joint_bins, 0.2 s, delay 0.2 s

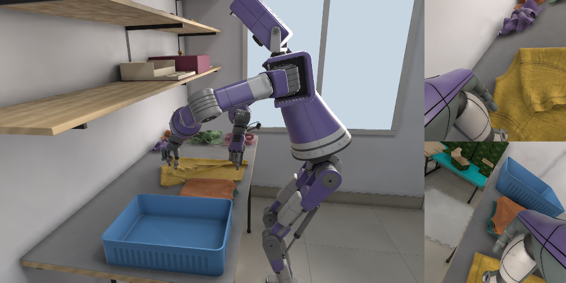R joints 73 28 -97 130 31 -60 26, 234 75 73, 0 -1 -100, 17 99 -1, 20, tips 15 22 124, 15 71 125, 6 43 74, -10 40 66. L joints 102 38 -112 92 50 -30 44, 545 90 62, 0 0 -100, -82 58 0, 19, tips 15 -23 124, 15 -70 125, 6 -43 74, -10 -40 66. Torso joints 453. Base. Camera 112 1211 569, 20 -93 -32, -98 -20 -3

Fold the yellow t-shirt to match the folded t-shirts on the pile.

128 127 126 124 128 133 123 53 128 128 128 128 128 128 128 128 128 128 128 128 129 132 122 116 211 139 30 50 128 128 128 128 128 128 128 128 128 128 128 128 129 128 128 128
